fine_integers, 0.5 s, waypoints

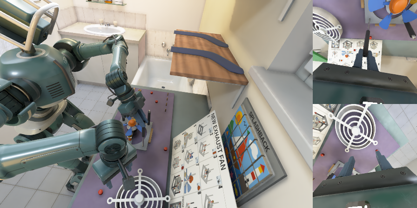R 510 -344 182, -1 0 -100, -58 -82 0, 63. L 542 -126 201, 51 -13 -85, 25 97 0, 13. Base. Camera 622 -532 675, -6 75 -66, 99 15 7
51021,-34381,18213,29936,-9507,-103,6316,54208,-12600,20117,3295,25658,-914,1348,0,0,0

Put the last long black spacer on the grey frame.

51021,-34354,18186,29935,-9506,-104,6316,54130,-12653,13422,3309,25660,-923,0,-1,-1,-1
